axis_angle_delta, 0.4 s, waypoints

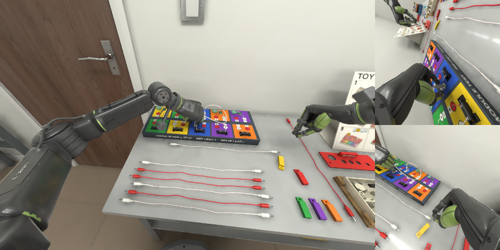R 471 -322 135, -7 36 -93, 99 17 -1, 0, tips 14 37 123, 18 48 125, 6 44 68, -10 41 61, -22 40 55. L 578 24 58, 49 -6 -87, 8 100 -2, 9, tips 15 -30 124, 15 -66 126, 6 -43 74, -10 -41 66, -22 -39 59. Base. Head 6 42. Camera 105 6 466, 74 8 -67, 10 -100 0

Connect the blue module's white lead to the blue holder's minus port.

right position: -0.1 2.9 0.1; rotation: 0.00 0.01 1.00 8.9; thumb: 0.1 0.3 -0.1; index: 0.0 0.2 0.0; middle: 0.0 0.0 0.0; ring: 0.0 0.0 0.0; little: 0.0 0.0 0.0
left position: 0.2 -0.4 0.4; rotation: -0.01 -0.02 1.00 16.8; gripper: 0.9; thumb: 0.0 0.0 0.0; index: 0.0 0.2 -0.1; middle: 0.0 0.0 -0.1; ring: 0.0 0.0 0.0; little: 0.0 0.0 0.0
base: 0.0 0.0 0.0
